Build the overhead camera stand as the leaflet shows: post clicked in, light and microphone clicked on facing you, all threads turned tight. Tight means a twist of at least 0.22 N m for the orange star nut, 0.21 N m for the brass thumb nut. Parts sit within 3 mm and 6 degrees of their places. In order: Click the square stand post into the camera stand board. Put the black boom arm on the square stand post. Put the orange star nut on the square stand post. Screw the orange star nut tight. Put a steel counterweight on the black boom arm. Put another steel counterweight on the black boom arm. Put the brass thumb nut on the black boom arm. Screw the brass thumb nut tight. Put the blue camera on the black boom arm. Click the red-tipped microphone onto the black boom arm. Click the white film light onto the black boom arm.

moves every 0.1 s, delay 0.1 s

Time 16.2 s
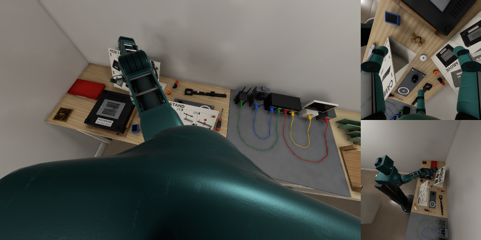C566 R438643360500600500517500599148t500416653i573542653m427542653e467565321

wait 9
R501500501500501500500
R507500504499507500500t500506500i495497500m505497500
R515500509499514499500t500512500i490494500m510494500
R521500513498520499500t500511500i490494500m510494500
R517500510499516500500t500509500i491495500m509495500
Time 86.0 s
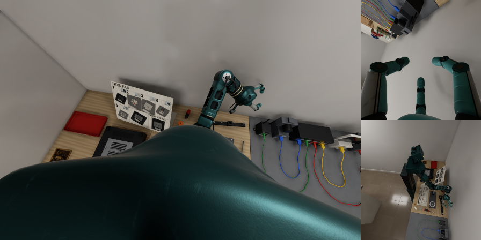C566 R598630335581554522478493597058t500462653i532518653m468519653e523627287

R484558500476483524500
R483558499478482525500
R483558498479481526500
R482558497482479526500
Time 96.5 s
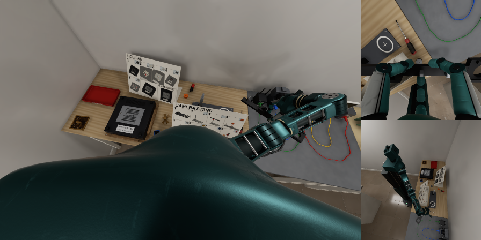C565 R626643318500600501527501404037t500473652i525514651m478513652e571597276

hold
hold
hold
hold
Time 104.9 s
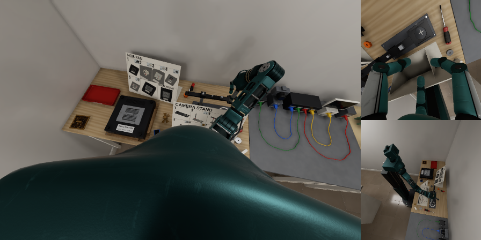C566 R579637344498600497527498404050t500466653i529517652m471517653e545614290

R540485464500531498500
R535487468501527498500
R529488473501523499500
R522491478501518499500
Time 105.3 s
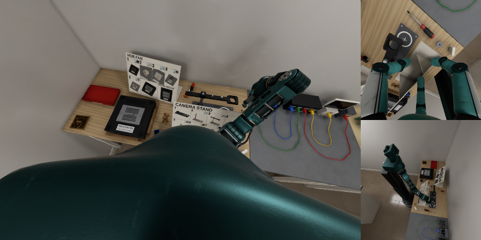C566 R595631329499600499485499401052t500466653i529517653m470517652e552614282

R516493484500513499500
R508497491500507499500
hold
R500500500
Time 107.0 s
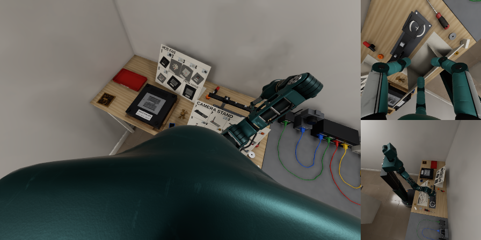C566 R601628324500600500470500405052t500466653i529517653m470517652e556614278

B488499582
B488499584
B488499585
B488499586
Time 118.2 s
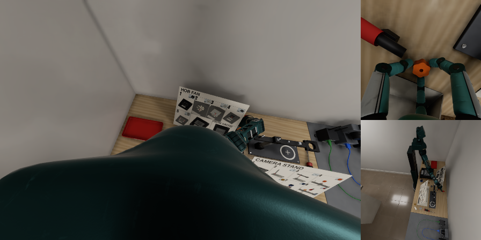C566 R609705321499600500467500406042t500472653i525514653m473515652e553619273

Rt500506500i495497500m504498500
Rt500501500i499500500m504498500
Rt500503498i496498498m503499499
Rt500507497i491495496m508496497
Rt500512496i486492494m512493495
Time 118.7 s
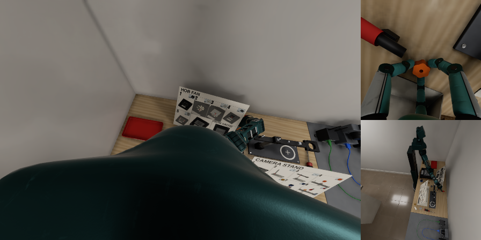C566 R609705321499600500467500406036t500475653i523513653m476514653e553619274

Rt500509497i489494496m509495496
Rm509495496
hold
hold
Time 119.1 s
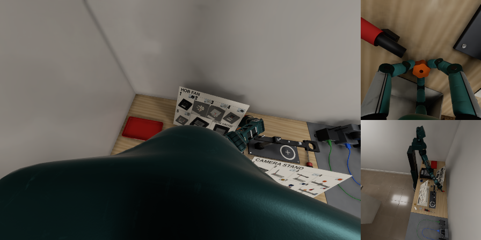C566 R609705321499600500467500406034t500476653i522513653m477513652e552619273

hold
hold
hold
R501499501
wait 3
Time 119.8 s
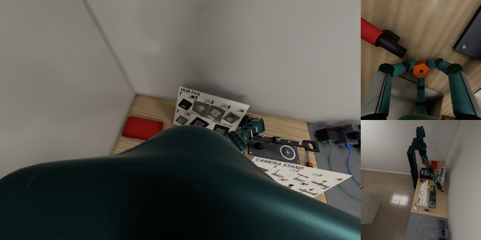C566 R609705321499600500467500406034t500476653i522513653m477513652e553618274

R499495500
R500489500
R501480501501501500500
R505471503501503500500
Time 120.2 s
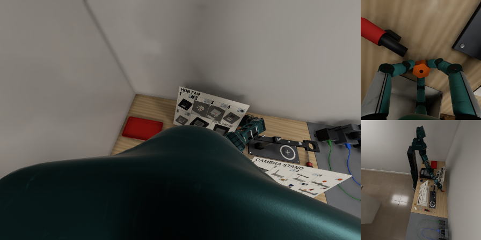C566 R609703321500600500467500406034t500476653i522513653m477513652e551620273

R516463506503506500500
R527457507504508499500
R532452497504502500500
R530449484504493501500
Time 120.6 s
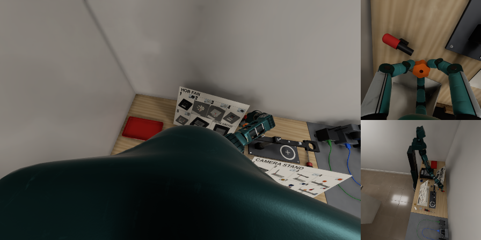C566 R616688323500600504460504409034t500476653i522513653m477513652e552620272

R525448473503484501500
R520448468501477500500t500510496i488492494m511494495
R517447468499470499500t500511496i486492494m513493495
R515447469498465498500t500511495i485491493m513493494
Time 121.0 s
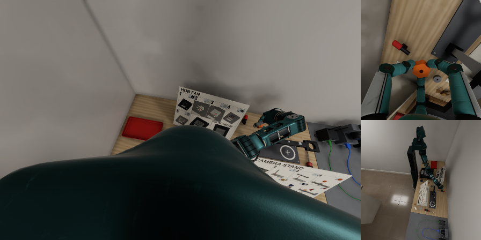C566 R626667314499600508478507403034t500476653i522513653m477513652e561613268

R515451467497464499500i486491493
R514457464496465499500
R512469463496469499500
R508482467497473500500
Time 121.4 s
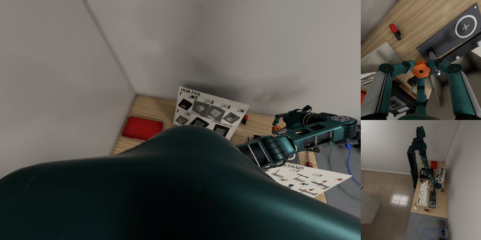C566 R632647300499600503527504404033t500477652i522512652m477513652e574598263

R503498477498481500500
R500507487498489500500
R499509495499495500500
hold
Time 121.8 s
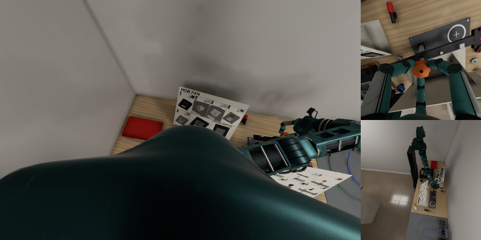C566 R635644290500600500553501415033t500476652i522512652m477513652e580589261

hold
hold
hold
R500502500500501500500
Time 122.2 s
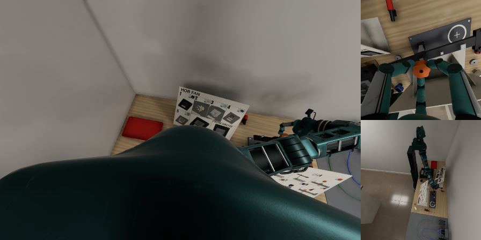C566 R635645289500600500554500416033t500476652i522512652m477513652e580589260

R500504501500502500500
R500505501500502500500
R500504500500502500500
R501504500500502500500
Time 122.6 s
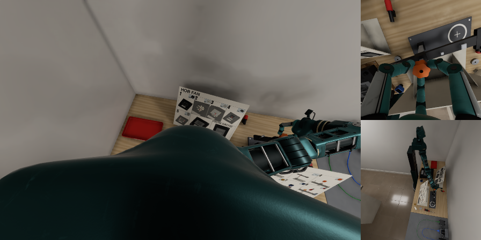C566 R635646289500600500553500415033t500476652i522512652m477513652e580589260

R501504500500502500500
R500504500
R500505500
R500506500
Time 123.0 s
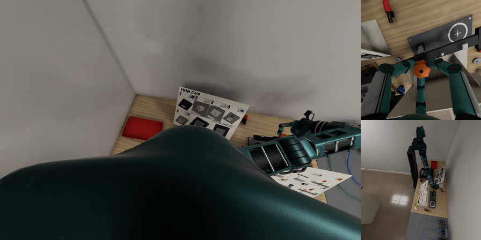C566 R635648290499600500551500414033t500476652i522512652m477513652e580589260

R500505500
R500506500
R500506500
R500505500
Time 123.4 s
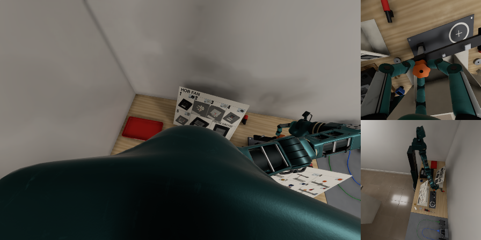C566 R635651289500600500551500414033t500476652i522512652m477513652e580589260

R500505500t500508497i490494496m509495497
hold
hold
hold
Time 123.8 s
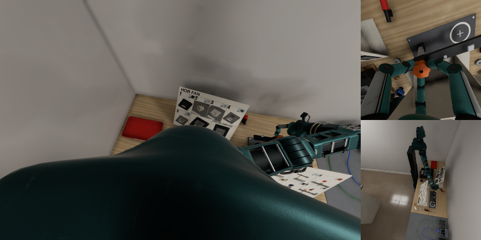C566 R635653289500600500551500414034t500476652i522512652m477513652e580589260

R500500500500503500500
R500501500500517499500
R501502500500532499500
R501501500500541500500
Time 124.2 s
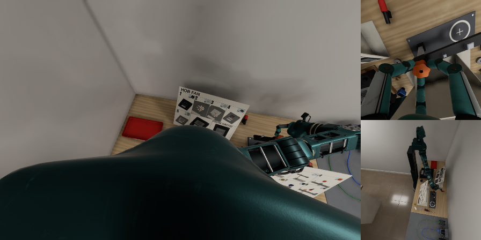C566 R635653289500600500543500410034t500476652i522512652m477514652e578593260

R501501500500543500500t500510496i488492494m512494495
R501502500500543500500t500511496i487491494m513493495
R500502500500542500500i486491494m514492494
R500501499500543500500i486491494
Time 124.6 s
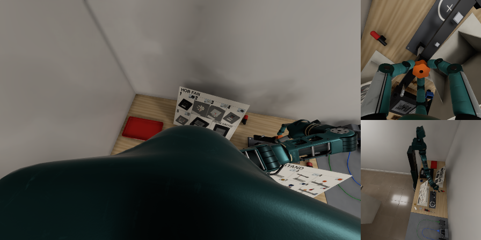C566 R636653289500600500485500401033t500476652i521512652m477513652e570607258

R500502499500543499500i486491494
R500502499500542499500i486491493
R500502499500539500500
R500502500500526500500
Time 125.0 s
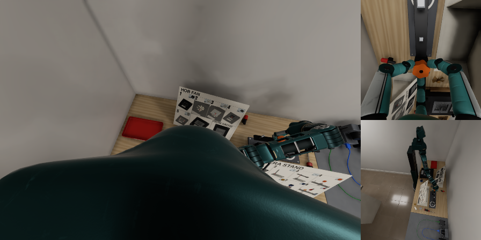C566 R636653289500600501431501428033t500476652i521512652m477513652e563615260

Ri487491494
hold
hold
Rt500506498i493495497m507496497
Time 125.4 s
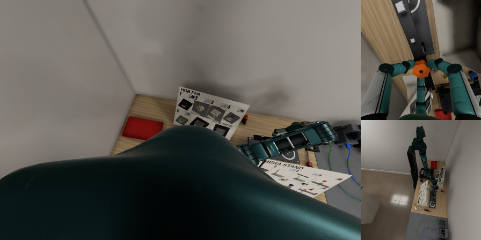C566 R636653289501600501416501445033t500476652i521512652m477513652e561616261

R500502500499497500500t500499500i499500500m501500500
R500502500499491500500i501500500m499500500
R500502500499482500500t500498500i501501500m499501500
R500501500499469501500t500498500i502501500m498501500
R500500500500457501500t500498500i502501500m498501500
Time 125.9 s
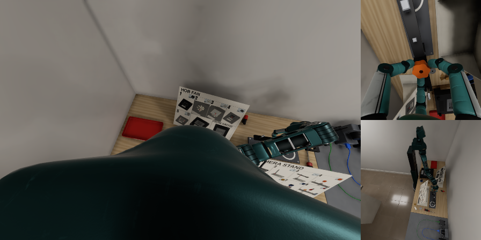C566 R636653289501600500424501435037t500474653i523513653m476514652e561616260

R500499500500451500500t500496500i503502500m497502500
R500499499500450500500t500496500m498501500
R499499500500451500500m499500500
R500500500501452500500
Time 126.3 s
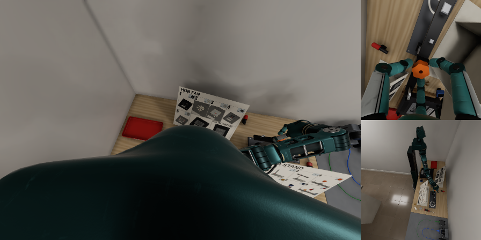C566 R635653289501600499479499402044t500470653i526515653m473516652e568609258

R500500501501456500500
R500499501500460500500
R500499500499468500500
R499499500500482500500
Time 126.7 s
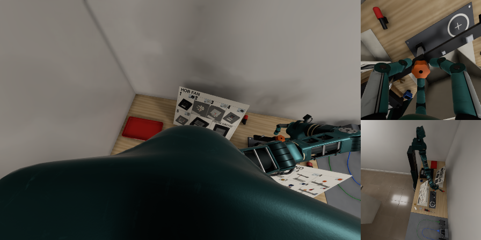C566 R635653289501600500541499409046t500469653i527515653m473516652e577595259

hold
hold
hold
hold
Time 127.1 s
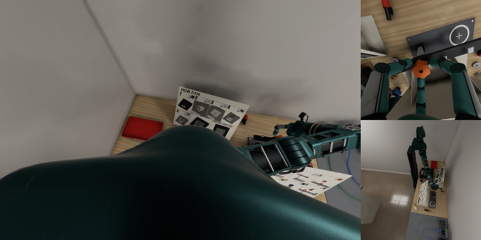C566 R635653289501600500555499417046t500469653i527515653m473516652e580590260

Rt500503500i498499500
R500500500500502500500t500505500i496498500m504498501
R500500500500504500500
R500500500500509500500t500501500i499499500m501499500
R501500500500524500500t500501500i499499500m502499500
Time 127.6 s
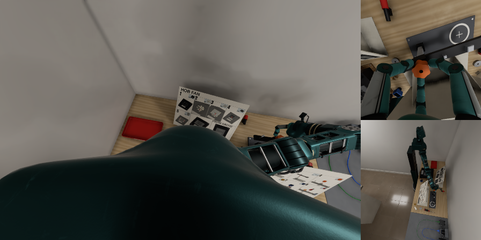C566 R635653289501600500552500414038t500473653i524514653m476514653e579591260

R500500500500540501500
R499500500500550501500m502499500
R499500500500554500500t500501499m502499499
R499500501500555500500t500501499
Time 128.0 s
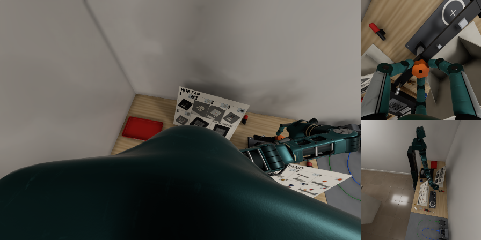C566 R635653289500600499496499400038t500473653i523513653m476514653e572604258

R500499501500555500500m502499499
R500499501500555500500
R500500501501553500500t500501500
R500500501501537499500
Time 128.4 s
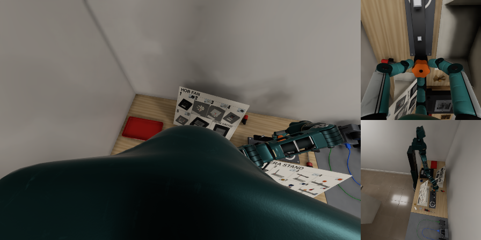C566 R635653289499600500426499432037t500473652i524514653m476514653e563614260

R500500501500517499500
Rm502499499
Ri498499499
Rt500499500i500500499m501499500
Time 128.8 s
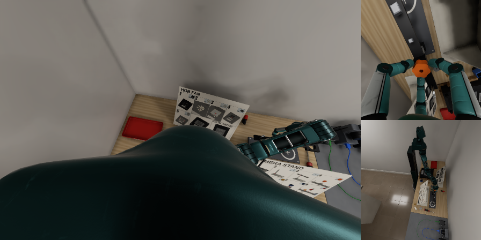C566 R635653289500600501412500452038t500474652i524514653m476514652e560617262

R500500500500499500500t500496500i503501499m498501500
R500500500500498500500t500495500i503502499m497501500
R500500500500493500500m497502499
R499500500500485500500i501501500m498501500
R499500500500471500500
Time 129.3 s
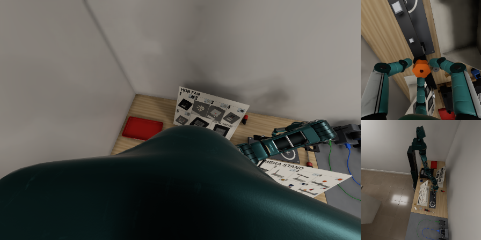C566 R635653289500600501415500448044t500469653i526515652m474515652e560616261

R500500499499458500500
R500500499499450500500
R500500500500448500500
R500500500500448501500
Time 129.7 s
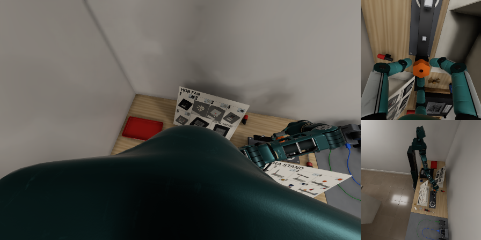C566 R635653289500600499454499411046t500469653i527516652m473516652e565613259

R501499500500448501500
R501499500501452500500
R500499500501457500500
R499500500500464500500
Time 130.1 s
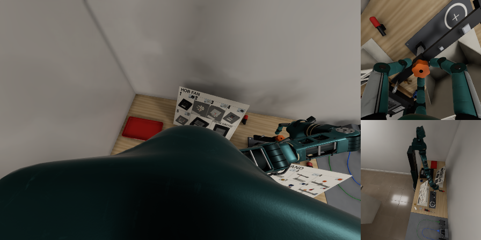C566 R635653289500600499524499403046t500469653i527516652m473516652e575599259

R499499500500479500500
R499500500500492500500
hold
hold
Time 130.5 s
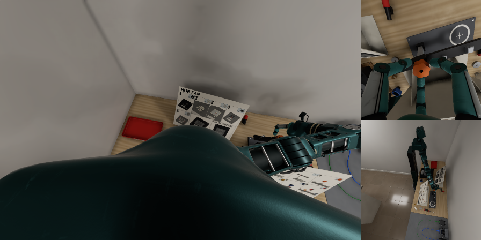C566 R635653289500600500555499417046t500469653i527516652m473516652e580588260

R500500500500501500500t500503500i498499501m503498500
R500500500500502500500t500505500i497498501m504498500
R500500500500504500500i496498500
R500500500500509500500t500508497i489494496m511494496
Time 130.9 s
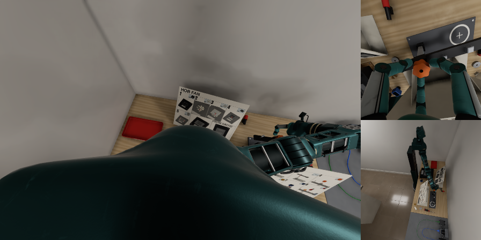C566 R635653289501600500555499416042t500471653i526515653m475514652e580589260

R500500500500525500500t500517493i478487489m522487489
R500500500500541500500t500500501i499500500m501500500
R500499500500550500500t500499501
R500499500500553500500
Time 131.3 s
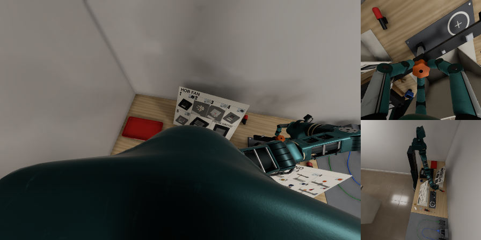C566 R635653289500600499524499403034t500475652i522513652m478513652e575600259

R499500500500555500500
R499500500500555499500
R500500500500555499500
R500500501500554500500
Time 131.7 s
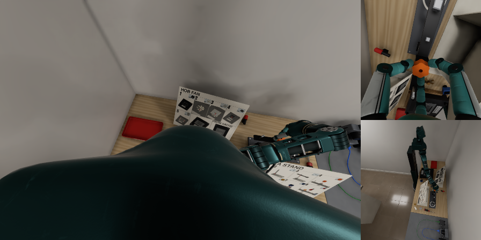C566 R635653289500600499449499414038t500473653i523513653m476514653e565613259

R500500501501538500500
R500500501500517499500
Rm502499500
hold
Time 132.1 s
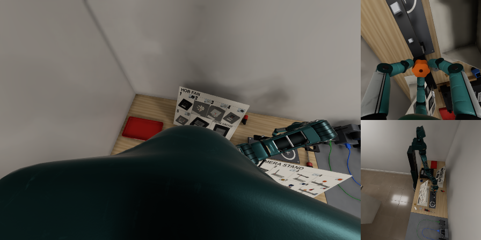C566 R635652289500600500412500452038t500473653i523514653m476514653e560617261

Rt500499500i501500500m501500500
R500500500500499500500t500496499i504502500m498501499
R500500500500498500500m497502499
R500500500500493500500t500497500m497502499
